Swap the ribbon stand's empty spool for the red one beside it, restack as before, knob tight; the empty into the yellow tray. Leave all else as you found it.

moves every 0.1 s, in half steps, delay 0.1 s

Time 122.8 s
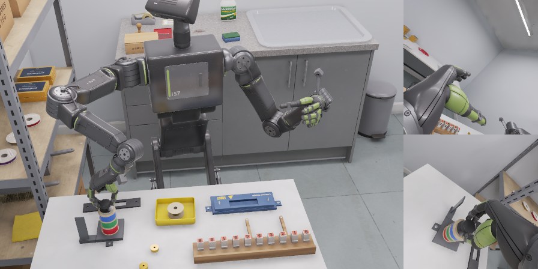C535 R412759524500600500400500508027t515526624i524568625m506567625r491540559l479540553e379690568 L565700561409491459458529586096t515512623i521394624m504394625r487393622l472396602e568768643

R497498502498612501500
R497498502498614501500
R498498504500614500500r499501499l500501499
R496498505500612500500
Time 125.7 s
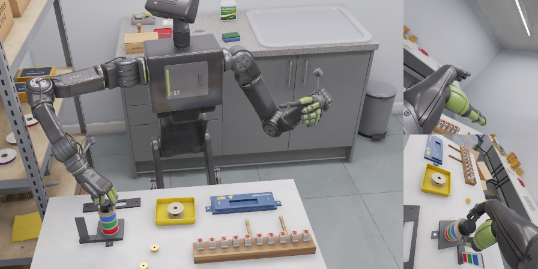C535 R411760524500600500592500461046t515517624i524578626m506576625r490542557l478541552e352696596 L565700561409491459458529586096t515512623i521394624m504394625r487393622l472396602e568768643

R503496501500400500500m501499500r500499506l500499503
R503498501500394500500r500499505l501498503
R502498503500394500500i500499500
R502498503500394500500r500500502l501499502e575498431
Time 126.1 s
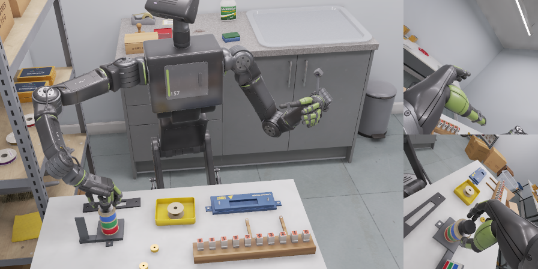C535 R412760523500600500594500533047t515516624i524578626m507578625r490540564l479538557e362698582 L565700561409491459458529586096t515512623i521394624m504394625r487393622l472396602e568768643

R500496504500394500500r500500501
R499496503498394501500l500501501
R499498503499394503500
R499498503499394503500l500501501
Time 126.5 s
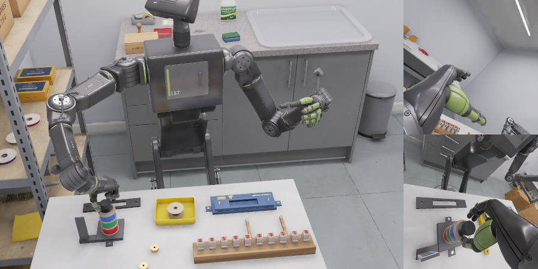C535 R412760524501600500544500590047t515516624i524577626m507577625r490540566l479538559e377698568 L565700561409491459458529586096t515512623i521394624m504394625r487393622l472396602e567768643

R498496501499394503500e551478473
R498496501499394503500e542462481
R499496503498396501500
R499498503500396500500e512470497
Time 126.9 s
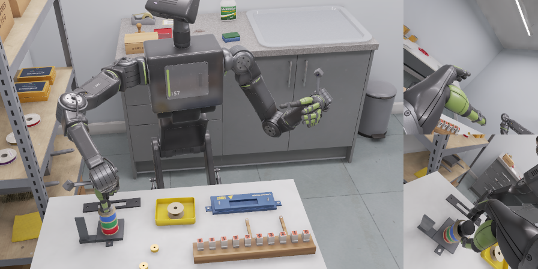C535 R412760523500600500477500597047t515516624i524577626m507577625r490540566l479539559e388693563 L565700561409491459458529586096t515512623i521394624m504394625r487393622l472396602e567768643

R497500502500396500500
R498498501500396500500
R499498503500396500500
R499498503500396500500
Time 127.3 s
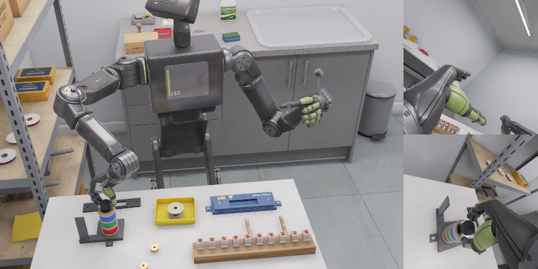C535 R412760523500600500411500545047t515516624i524577626m507577625r490540566l479539559e387687564 L565700561409491459458529586096t515512623i521394624m504394625r487393622l472396602e568768643

R499498503500396500500
R498498501500396500500
R498498501500396500500
R499498503500396500500
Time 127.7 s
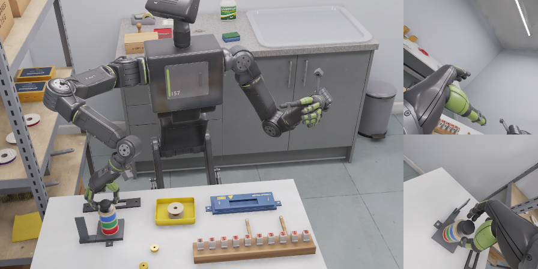C535 R412760524500600500405500469047t515516624i524577626m507577625r490540566l479539559e378684570 L565700561409491459458529586096t515512623i521394624m504394625r487393622l472396602e568768643

R499498503500396500500e422526564
R499498503500396500500
R497498502500398500500
R498498501500426500500
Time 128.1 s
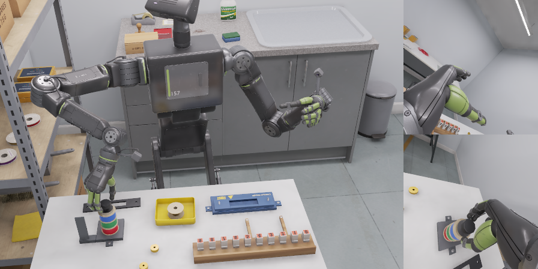C535 R412760524500600500454500411047t515516624i524577626m507577625r490540566l479539559e362688583 L565700561409491459458529586096t515512623i521394624m504394625r487393622l472396602e568768643

R498498501499468498500
R500498500
hold
hold
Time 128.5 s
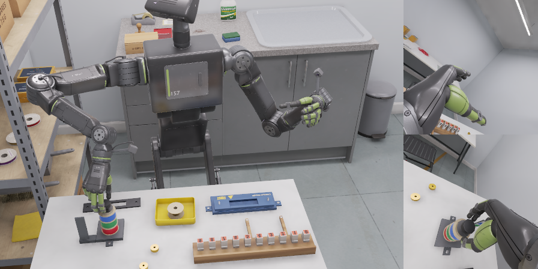C535 R412760524500600500476500403047t515516624i524577626m507577625r490540566l479539559e356690591 L565700561409491459458529586096t515512623i521394624m504394625r487393622l472396602e568768643

hold
Rt500504500i500495500m500495500
hold
Rt500504500i500495500m500495500
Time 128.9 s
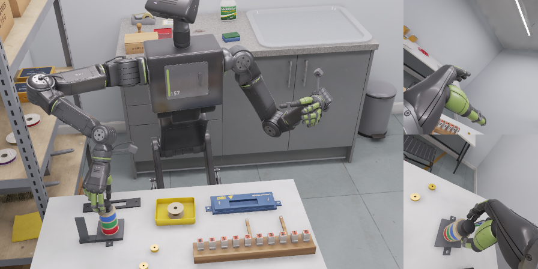C535 R411760524500600500476500403042t515518624i524575626m507575625r490540566l479539559e356690591 L565700561409491459458529586096t515512623i521394624m504394625r487393622l472396602e568768643

Rt500504500i500495500m500495500
R501498502i500495500m500495500
R501498502500502500500t500503500i500499500m500495500
Rt500503501m499500500
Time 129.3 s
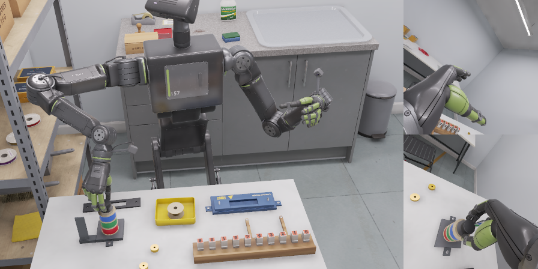C535 R411760523500600500475500403033t515522624i524570626m507569625r490540566l479539559e356690591 L565700561409491459458529586096t515512623i521394624m504394625r487393622l472396602e568768643

R502498503500506500500t500504501m500501500
R500498504500516500500t500501500i500498500m500498500
R499498503500530500500t501514496i499490498m500490497r500500499l500500499
R501498502501564502500t503528490i498483495m499482493r500500497l500500497
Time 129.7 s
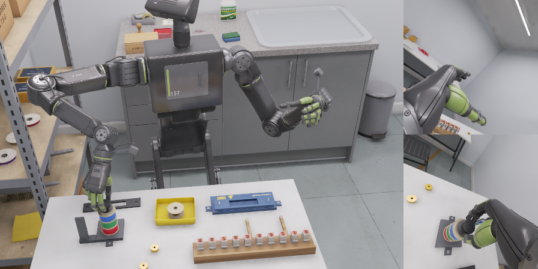C535 R411759524501600500467500406031t515524625i524570626m507570626r490540566l479539559e357690589 L565700561409491459458529586096t515512623i521394624m504394625r487393622l472396602e568768643

R501498502501596502500t505537484i497478493m499479491
R501498502498610501500r500500497l501501497
R501498502498612501500t505538483i497478493m499480491r500500497
R501498502500612500500i497479493r500500497l501501498e574502441
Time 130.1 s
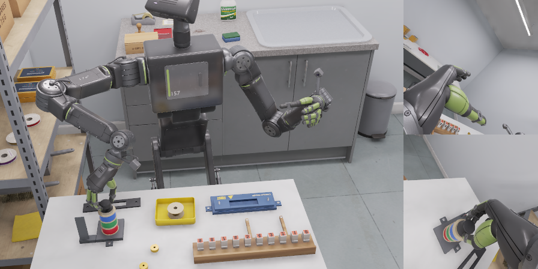C535 R412760524500600500415500448027t515526624i524568625m506567625r490540562l479540556e368688577 L565700561409491459458529586096t515512623i521394624m504394625r487393622l472396602e568768643

R498498501500614500500r500500497l500500498
R498498501501612502500e564502458
R499498503501612502500r500501497l500500498e558490469
R498498504498614501500e548494475
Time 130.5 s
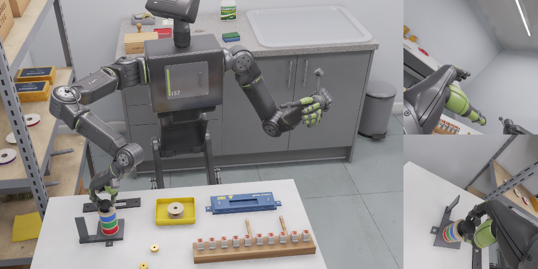C535 R412760523500600500404500528027t514526624i524568625m505567625r490540559l479540553e382689566 L565700561409491459458529586096t515512623i521394624m504394625r487393622l472396602e567768643

R498498504498614501500
R497498502500612500500r499501499l500501499
R498498504499612498500
R498498504499612498500
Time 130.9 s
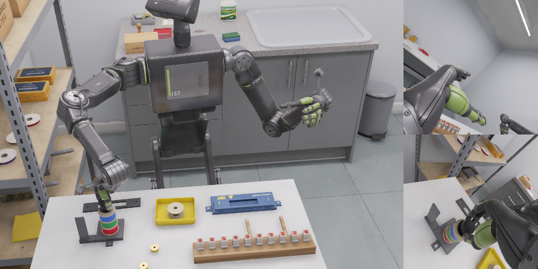C535 R412760523500600500457500590027t514526624i524568625m505567625r490541557l479541552e389691562 L565700561409491459458529586096t515512623i521394624m504394625r487393622l472396602e568768643

R498498504500612500500r500501499l500501499
R498498504500612500500e460510520
R496498505497612499500
R496498505497614499500
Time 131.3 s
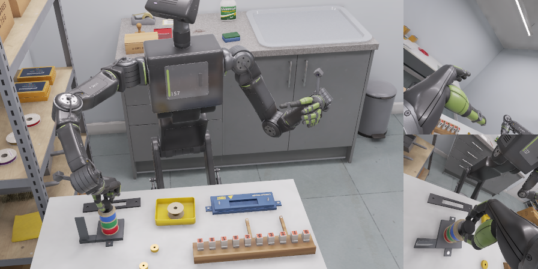C535 R412760523499600500537500593027t514526624i524568625m505566625r490542556l478542551e384694565 L565700561409491459458529586096t515512623i521394624m504394625r487393622l472396602e568768643

R496498505499614498500
R498498504499612498500
R498498504498614501500
R498500504498614501500
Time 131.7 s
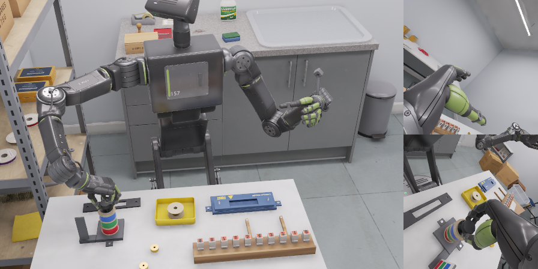C535 R412760523499600501594500535026t513526624i524567625m505567625r490542556l478542551e367695577 L565700561409491459458529586096t515512623i521394624m504394625r487393622l472396602e568768643

R498500504497610499500
R496498505497598499500t508538483i497479492r500501500
R499498506497586499500
R499498506497572499500
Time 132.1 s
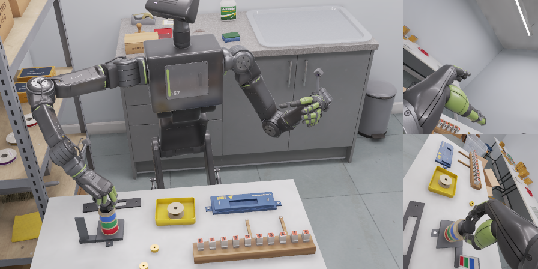C535 R412760523500600501592501460026t514526624i524568625m505567625r490543556l478542551e355695592 L565700561409491459458529586096t515512623i521394624m504394625r487393622l472396602e568768643

R500498504497542499500
hold
hold
Rt506537485i497479493m500481492
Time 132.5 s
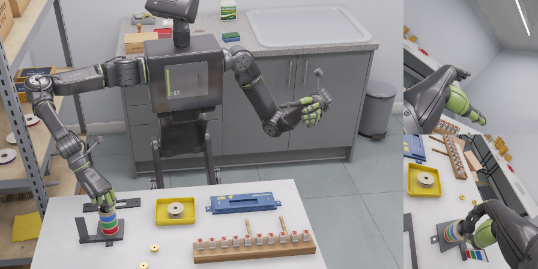C535 R411760523501600501578500437026t514526624i524568625m505567625r490543556l478542551e352695598 L565700561409491459458529586096t515512623i521394624m504394625r487393622l472396602e568768643

R500498504498498501500t503518495i498490498m500491497
R500498504498496501500t500499500i500501500m500500501
R500498504498490501500t500498500i500502500m500502500
R500498504500478500500t500496500i500504500m500504500
R500500504501452502500t500489500i500510500m500510499r500499502l500499502
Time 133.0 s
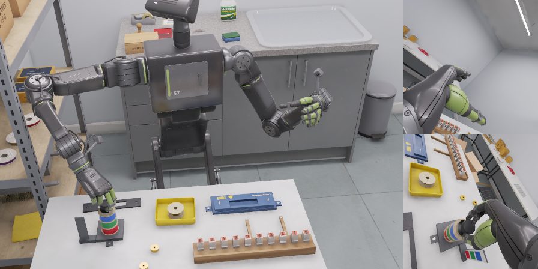C535 R411760523500600500580500440031t514524624i524570626m505569626r490543556l478542551e352695598 L565700561409491459458529586096t515512623i521394624m504394625r487393622l472396602e568768643

R500500504500428500500t500491500i500510499m501511499r500497504l500499503
R503496501500410500500t501495500i500504499m501507499r500498506l501498506
R502496499500400500500t501500500i500499500m501501500r500499503l500499504
R503496501500396500500m501498500r500500502l500500502
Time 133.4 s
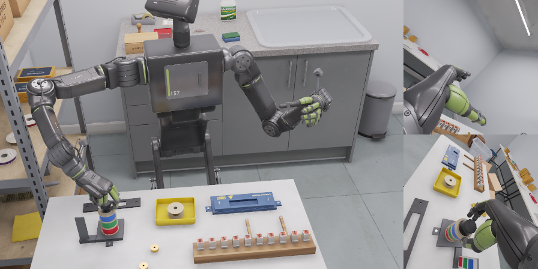C535 R411760524499600501599501484050t514515624i524580625m506580625r490540560l478541554e356695590 L565700561409491459458529586096t515512623i521394624m504394625r487393622l472396602e568768643

R502498503499394498500r500500502l500500502
R502498503500394500500i500499500e575500428
R501498502500394500500r500500502
R501496502501394502500r500500502l500500501
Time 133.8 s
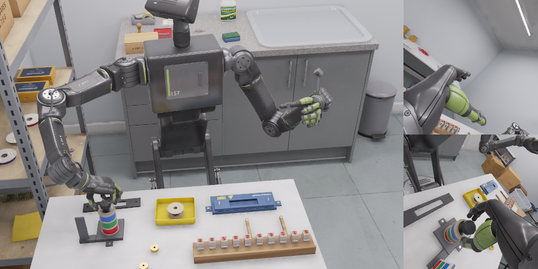C535 R412760523501600500582500557047t515516624i524578625m507578625r490540563l478540558e370696574 L565700561409491459458529586096t515512623i521394624m504394625r487393622l472396602e568768643

R499498503499394503500r500500502
R499496503499394503500r500500502
R498496504499394503500l501499501e548484475
R499498503498394501500
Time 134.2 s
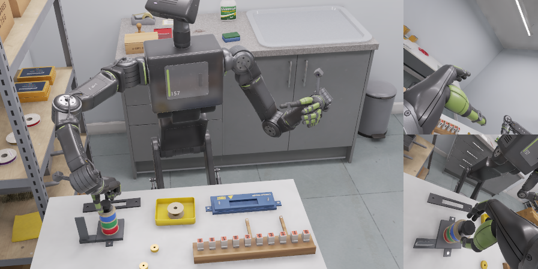C535 R412760523501600500518500598047t515516624i524577625m507578625r490540565l478540559e384696565 L565700561409491459458529586096t515512623i521394624m504394625r487393622l472396602e568768643

R498498501500394500500e526476489
R498498501501394502500
R499496503500394500500
R499498503500396500500e487472510
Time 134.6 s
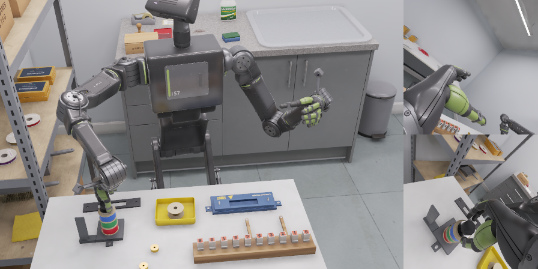C535 R412760523500600500443500582047t515516624i524577625m507578625r490540566l479539559e389691562 L565700561409491459458529586096t515512623i521394624m504394625r487393622l472396602e568768643

R498498501500396500500
R499498503500396500500
R499498503500396500500
R499498503500396500500
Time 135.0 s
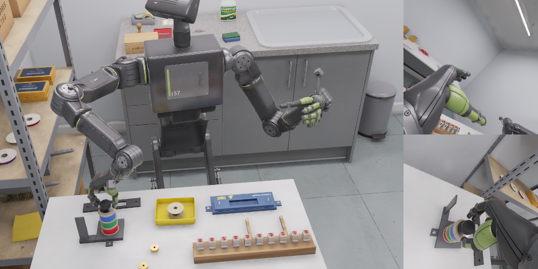C535 R412760524500600500402500518047t515516624i524577625m507578625r490540566l479539559e384686566 L565700561409491459458529586096t515512623i521394624m504394625r487393622l472396602e568768643

R498498501502396499500
R499498503502396499500
R499498503500396500500e424520563
R499498503499394498500e418540576
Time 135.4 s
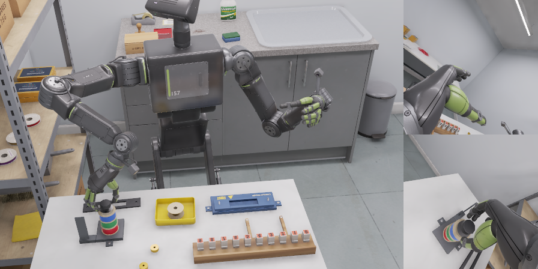C535 R412760524500600501417501444047t515516624i524577625m507578625r490540566l479539559e371684575 L565700561409491459458529586096t515512623i521394624m504394625r487393622l472396602e568768643

R498498501499396498500
R497498502500400500500
R498498501500404500500
R499498498499422498500
